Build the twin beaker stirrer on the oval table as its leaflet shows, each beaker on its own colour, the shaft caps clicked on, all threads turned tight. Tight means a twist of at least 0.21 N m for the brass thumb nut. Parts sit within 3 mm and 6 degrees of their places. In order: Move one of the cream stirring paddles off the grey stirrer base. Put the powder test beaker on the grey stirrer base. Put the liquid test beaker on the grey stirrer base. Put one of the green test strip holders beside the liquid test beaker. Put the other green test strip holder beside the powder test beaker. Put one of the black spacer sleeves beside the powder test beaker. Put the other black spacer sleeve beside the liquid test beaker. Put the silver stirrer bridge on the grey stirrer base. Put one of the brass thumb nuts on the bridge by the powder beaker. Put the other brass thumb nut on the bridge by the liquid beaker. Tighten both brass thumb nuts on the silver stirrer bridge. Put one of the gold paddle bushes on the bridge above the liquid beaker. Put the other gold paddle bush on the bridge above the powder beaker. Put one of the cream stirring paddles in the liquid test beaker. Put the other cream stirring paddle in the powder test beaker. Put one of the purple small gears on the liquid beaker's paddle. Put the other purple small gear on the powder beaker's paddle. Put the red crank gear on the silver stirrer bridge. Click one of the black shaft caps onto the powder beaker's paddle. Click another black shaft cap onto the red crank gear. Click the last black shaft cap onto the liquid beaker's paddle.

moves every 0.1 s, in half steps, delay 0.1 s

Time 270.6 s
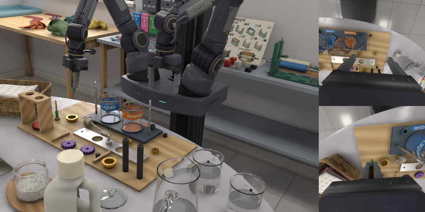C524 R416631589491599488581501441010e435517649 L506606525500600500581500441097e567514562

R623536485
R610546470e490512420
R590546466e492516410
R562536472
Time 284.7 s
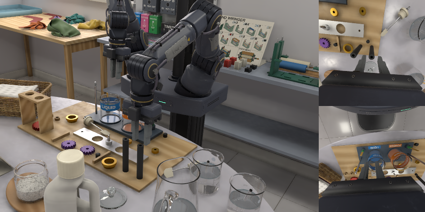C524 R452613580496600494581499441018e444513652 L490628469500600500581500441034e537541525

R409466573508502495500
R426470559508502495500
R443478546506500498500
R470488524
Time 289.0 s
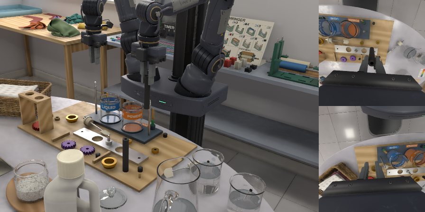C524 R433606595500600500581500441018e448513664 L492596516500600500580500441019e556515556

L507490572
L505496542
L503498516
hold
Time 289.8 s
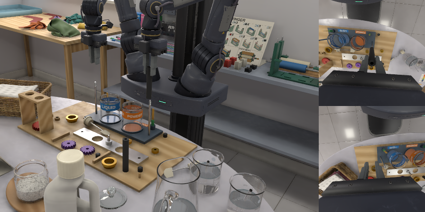C524 R433606595500600500581500441018e448513664 L494596533500600500580500441019e563513562

L504510506
L502508502
L502512500
L502518502
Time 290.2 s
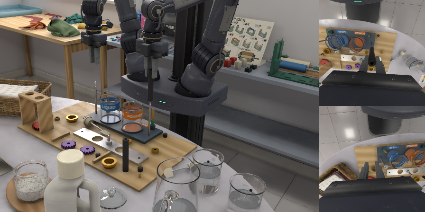C524 R433606595500600500581500441018e448513664 L495598533500600500580500441019e563513562

L500524502
L500520502
L502514502
L502508502
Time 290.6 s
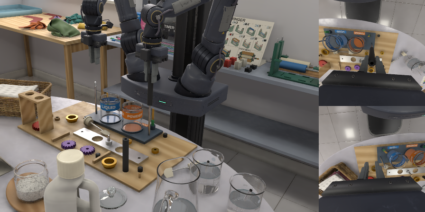C524 R433606595500600500581500441018e448513664 L494603533500600500580500441019e561514561

hold
hold
hold
L502530502
L502566502
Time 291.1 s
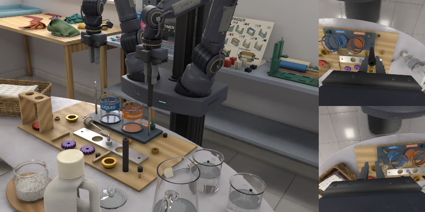C524 R433606595500600500581500441018e448513664 L494603533500600500580500441019e560514560

L502592500
L500598500
L502598502
L502586502
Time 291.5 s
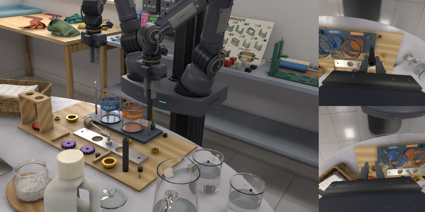C524 R433606595500600500581500441018e448513664 L494623533501600500580499441019e551517553

L502558502
L502536502
L502516502
hold
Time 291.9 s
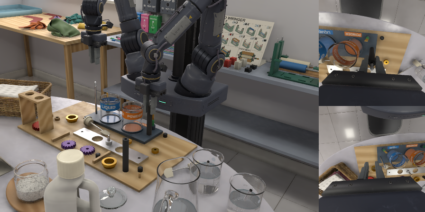C524 R433606595500600500581500441018e448513664 L495634533500600500581500441020e546519549

hold
L500500502500500500510
L500500502500500500509
hold
hold
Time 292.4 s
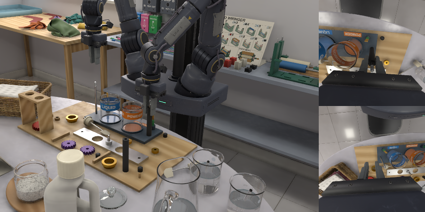C524 R433606595500600500581500441018e448513664 L494634533500600499581500441026e546519550

hold
hold
R491498511 L502484500
R470498526 L502462500
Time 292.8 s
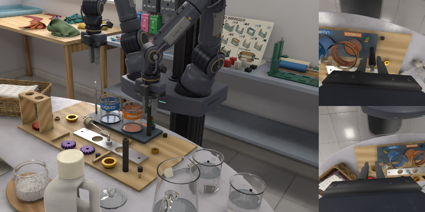C524 R432606595500600500581500441018e448513665 L495634533500600500581500441028e546519550

R443498546 L498442498
R422500562 L491436493
R411500568 L482442473498500502500
R409498571 L470450444494500504500
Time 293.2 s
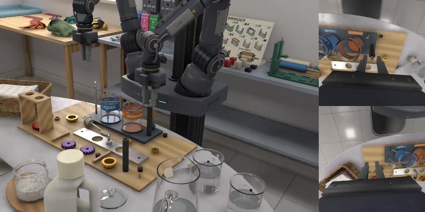C524 R417606607501600499581499441018e451513669 L493622531499600499580500441028e552516554

R418498564 L462470414494500504503e484516469
R437498549 L465498396
R460498531 L468520384502500498500
R483498515502500502500 L467526378
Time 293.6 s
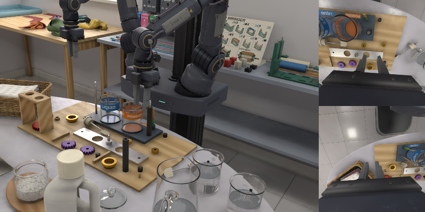C524 R404606616501600499581499441018e451513669 L486619513498600497580500441031e548519548

L469528378502500498500
L472528384
L472526392502498500503
L478520413
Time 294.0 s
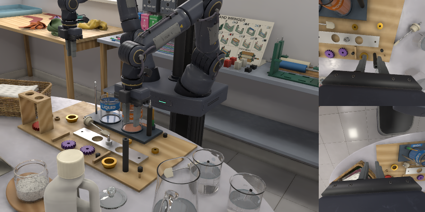C524 R403606617500600500581500441018e451513669 L479626486500600500581500441034e535535531

L486514443500500500500
L494504476
hold
hold
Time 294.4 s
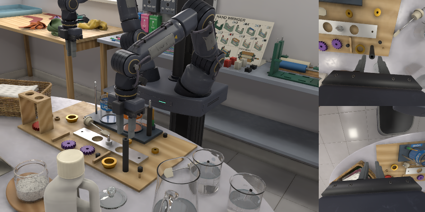C524 R403606617500600500581500441018e451513669 L477627478500600500581500441034e531540527

hold
L500520500
L500542500
L502552500
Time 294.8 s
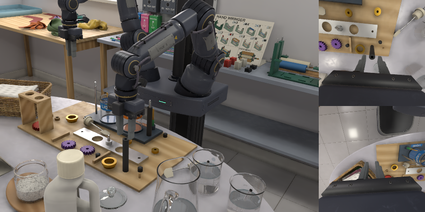C524 R403606617500600500581500441018e451513669 L477632478500600500581500441034e530542526

L502544500
L502526502
hold
hold
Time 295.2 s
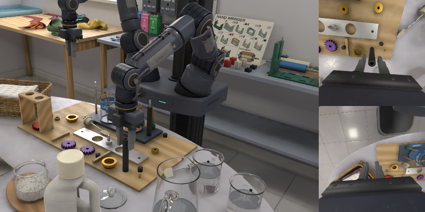C524 R403606617500600500581500441018e451513669 L477638478500600500581500441034e529544525

L500498500500500500466
hold
hold
L502498502
